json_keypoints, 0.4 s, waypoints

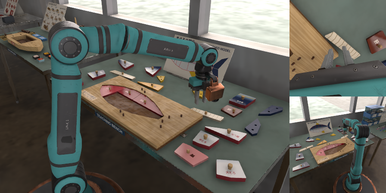R 580 -370 75, 0 0 -100, 78 -63 0, 28. Base. Camera -371 -709 663, 72 49 -49, 55 -83 -3
{"arm": {"points": [580.3, -369.9, 194.9, 561.6, -354.8, 74.9, 599.0, -384.9, 74.9]}, "base": [0.0, 0.0, 0.000]}

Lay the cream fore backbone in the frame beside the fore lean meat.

{"arm": {"points": [585.1, -401.0, 187.1, 570.0, -381.5, 67.2, 600.0, -419.9, 67.0]}, "base": [-0.6, 0.1, 0.000]}
